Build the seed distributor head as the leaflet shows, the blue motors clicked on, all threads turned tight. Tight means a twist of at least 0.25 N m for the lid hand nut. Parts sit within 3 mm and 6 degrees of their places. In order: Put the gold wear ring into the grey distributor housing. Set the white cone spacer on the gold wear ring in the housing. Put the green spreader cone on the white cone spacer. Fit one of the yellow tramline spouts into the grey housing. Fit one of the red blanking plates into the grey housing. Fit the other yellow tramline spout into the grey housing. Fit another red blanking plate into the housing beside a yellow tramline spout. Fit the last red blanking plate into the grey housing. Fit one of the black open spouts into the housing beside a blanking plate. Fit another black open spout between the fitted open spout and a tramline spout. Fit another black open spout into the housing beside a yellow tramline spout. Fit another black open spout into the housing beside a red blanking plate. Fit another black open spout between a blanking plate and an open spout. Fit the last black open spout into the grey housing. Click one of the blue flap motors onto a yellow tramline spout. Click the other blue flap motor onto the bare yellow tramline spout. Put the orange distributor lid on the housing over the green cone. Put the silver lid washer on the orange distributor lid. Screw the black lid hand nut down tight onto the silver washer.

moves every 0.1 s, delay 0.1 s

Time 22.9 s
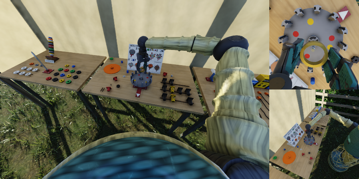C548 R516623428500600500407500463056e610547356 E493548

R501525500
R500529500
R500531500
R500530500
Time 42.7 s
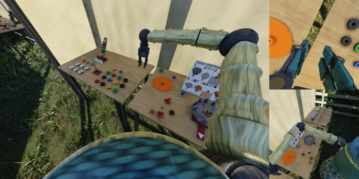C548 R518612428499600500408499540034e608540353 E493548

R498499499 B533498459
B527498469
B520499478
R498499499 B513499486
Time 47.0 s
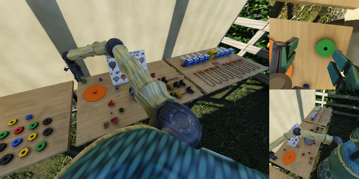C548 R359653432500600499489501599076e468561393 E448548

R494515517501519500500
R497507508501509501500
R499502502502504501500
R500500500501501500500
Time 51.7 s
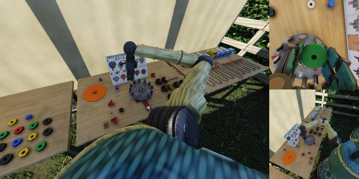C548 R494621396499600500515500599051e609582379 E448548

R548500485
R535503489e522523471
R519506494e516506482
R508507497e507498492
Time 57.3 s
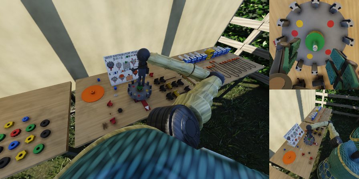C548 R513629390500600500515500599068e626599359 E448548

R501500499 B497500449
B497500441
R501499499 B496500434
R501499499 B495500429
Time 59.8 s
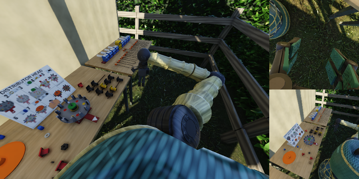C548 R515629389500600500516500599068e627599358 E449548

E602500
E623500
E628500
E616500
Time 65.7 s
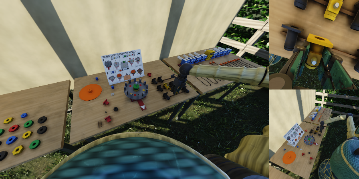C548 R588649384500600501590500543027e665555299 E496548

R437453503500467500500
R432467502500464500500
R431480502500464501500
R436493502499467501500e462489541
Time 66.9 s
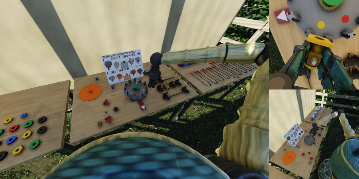C548 R535634386500600500516500599027e636541332 E496548

hold
R500500500
hold
R501501500
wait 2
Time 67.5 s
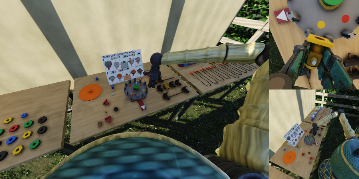C548 R535634386500600500516500599027e637541332 E496548

hold
R500500500501500500500
R500502501
R500504501
R500505500
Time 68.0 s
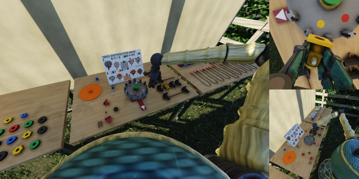C548 R536635386500600501516499599027e637542332 E496548

R500507500
R500508500
R500511500
R500514500500500500500
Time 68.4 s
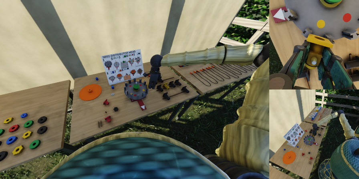C548 R536638386499600500516500599027e637543333 E496548

R500515500
R499514499
R499511499
R500508500
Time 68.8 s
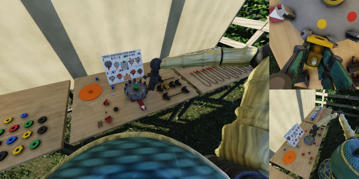C548 R536644386499600500516500599027e636545334 E496548

R500505500
hold
R500501499
hold
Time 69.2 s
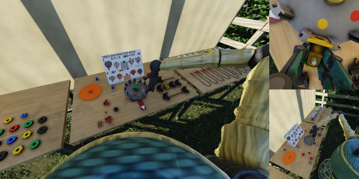C548 R536647387499600501516500599027e636546335 E496548

hold
R500500500500500500513
hold
hold
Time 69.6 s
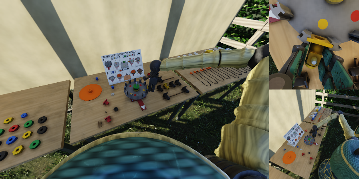C548 R536647386499600501516500599039e636546335 E496548

hold
R499499500
R499495500
R499488500
R499475500
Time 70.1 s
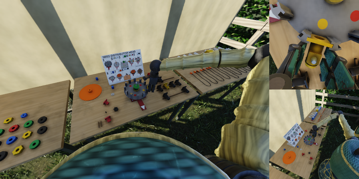C548 R536646386499600500516500599040e636546335 E496548

R499466502500501500500
R500470508500505500500e503492495
R502480518500510501509e499496499
R504493533500518502500e495498504
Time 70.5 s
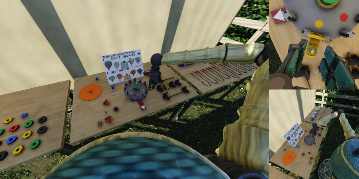C548 R536634388499600501519499598040e637542333 E496548

R505501547501526502500e490502510
R506509556501532503500
R507515562502535503500
R507522564503536502500
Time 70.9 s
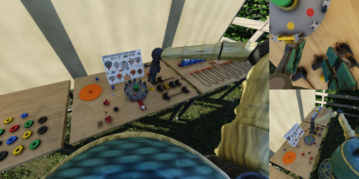C548 R538634407496600502553500585049e633543336 E496548

R507526564504536502500
R507529563505536502500
R507528561505534501500
R506525551504529501500
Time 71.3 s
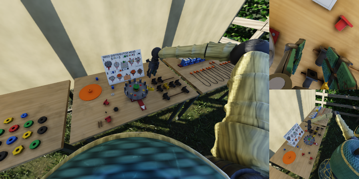C548 R542644434495600508589501546049e621548346 E496548

R504520539504522500500e479517515
R503513524504514500500e487513510
R500506512502507500500e492505505
R499502504
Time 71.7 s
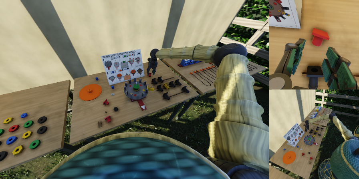C548 R544653452498599513599500514049e612554353 E496548

hold
R500500500
hold
hold
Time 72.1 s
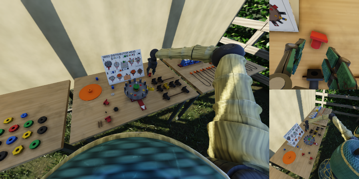C548 R544653453498599514599500512049e611555354 E496548

R501500499
R501501500
R501504500
R500510501500501500500
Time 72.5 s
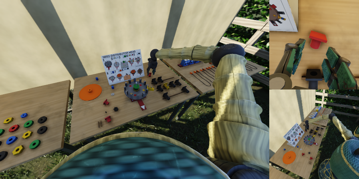C548 R544654453498599514599500512049e611555354 E496548

R501517501
R501522501
R501523500
R500519499
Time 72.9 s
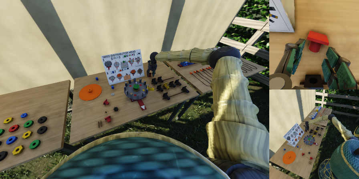C548 R545662453498599514599500511049e610558355 E496548

R499512500
R499505500
R499502499
hold
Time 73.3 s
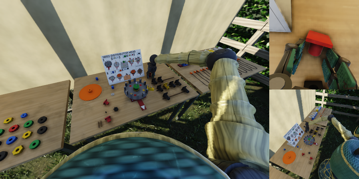C548 R545666453498599514599500511049e609561355 E496548

hold
R499499500500500500468
hold
hold
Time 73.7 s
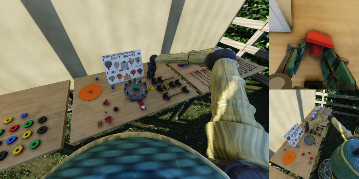C548 R545666453498599514599500511035e609561355 E496548

hold
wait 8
R499495499
R499489499500498500500
R497476496499492500500
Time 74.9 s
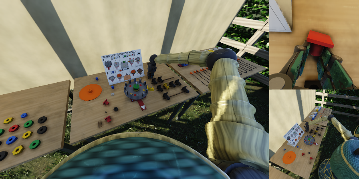C548 R545666453498599514599500511026e609561355 E496548

R495462491498485499500
R491452485497473498500
R488449479495462498500
R485448475494453496500
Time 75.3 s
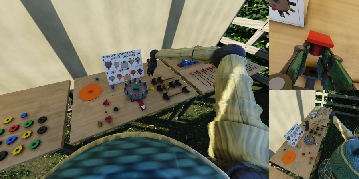C548 R542651450497599511594499534026e612554353 E496548

R484449473494448495500
R483454471495447494500
R483460471496446493500
R484474471498446492500
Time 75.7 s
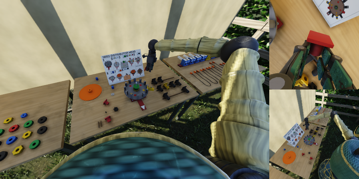C548 R536630438499600502546499589026e614545350 E496548

R483489472499446493500
R483501473500447493500e502500499
R485509474502450494500
R487518478503458495500
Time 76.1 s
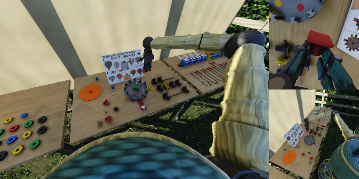C548 R529623426509599505466499594026e614541349 E496548

R489522483502467497500
R492518490501480498500
R497511496501490500500
R499504498500496500500
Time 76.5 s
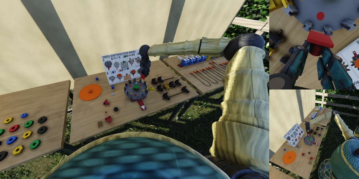C548 R524632419510599513425499566026e615543348 E496548

R500501499
hold
R500500500
hold
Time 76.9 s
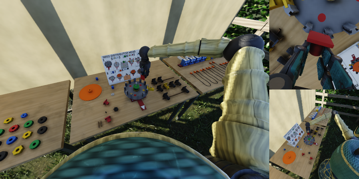C548 R524633418510599514423499563026e615544348 E496548

R501501499
R500503498500501499500
R500505499
R499506500
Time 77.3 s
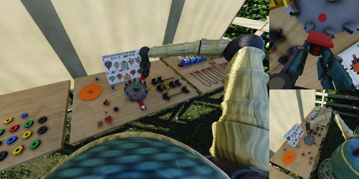C548 R524634418510599513423499564026e615544349 E496548

R500507500
R500508499
R500511499
R499514500
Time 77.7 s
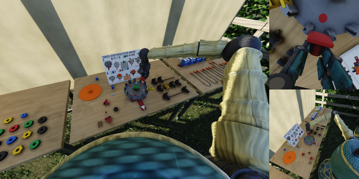C548 R524637418511599513423500564026e615545349 E496548

R499515500
R500514500
R500511499
R500508499
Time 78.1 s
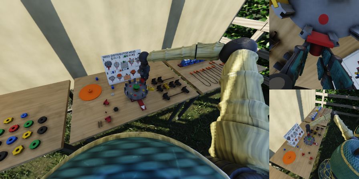C548 R524643418511598513423500564026e614548350 E496548

R499505500
hold
R500500500
hold
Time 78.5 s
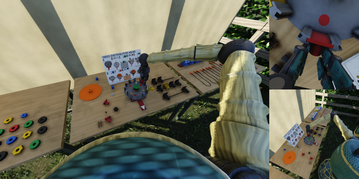C548 R524646418511599513423500564026e614549351 E496548

hold
hold
R499500499500500500514
hold
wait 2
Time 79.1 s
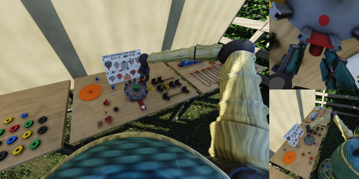C548 R524646418511599513423500564040e614549351 E496548

R500496500
R501491500
R504483499500505500500
R511476498499512501500
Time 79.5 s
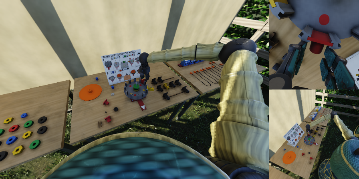C548 R524643418511599513424500565040e614548350 E496548

R522478496499522502510e516494489
R535487494498536502500e524499485
R546498493498547503500
R552505492498553504500
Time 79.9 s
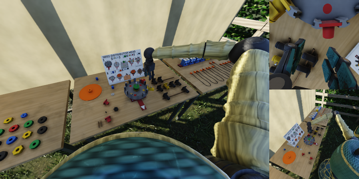C548 R536636416512599507458499591050e621545346 E496548

R554510491499556504500
R555514491500557504500
R555519491502557504500e540515469
R555522491503556504500
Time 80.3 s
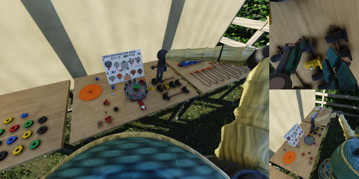C548 R560641412506600498540500592050e636548335 E496548

R549521492502550503500
R539517494502541502500
R526511496502529501500
R514506497502516500500
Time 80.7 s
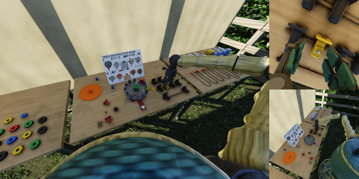C548 R580650409500600499590500544050e650554322 E496548

R505502499501507500500
hold
R499500500
hold
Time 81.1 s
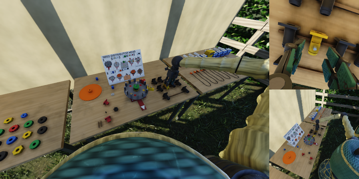C548 R582651408500600500594500535050e653555319 E496548

hold
R499502501
R498506502500499499500
R499514502
R499521501500499500500
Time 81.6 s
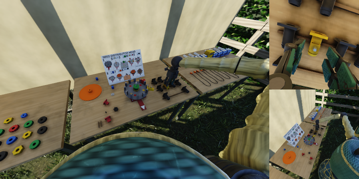C548 R582652409500600500593500536050e652555320 E496548

R500524500
R500522500
R499515500
R499509500
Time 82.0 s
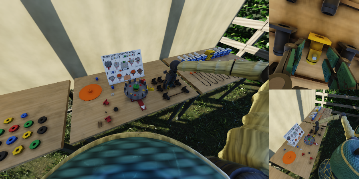C548 R582662409500600500593500536050e651558322 E496548

R499503500
hold
R500499499500500500467
hold
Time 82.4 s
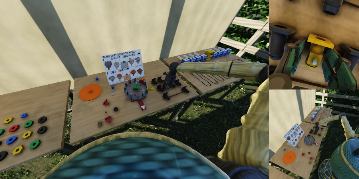C548 R582665409500600500593500536050e650559323 E496548

hold
hold
hold
hold
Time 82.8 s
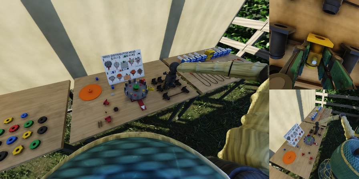C548 R582665409500600500593500536027e650559323 E496548

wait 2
R500495500
R499489500
R496475499500501500500e503494495
R492462496500503500500
R481452491500506500500
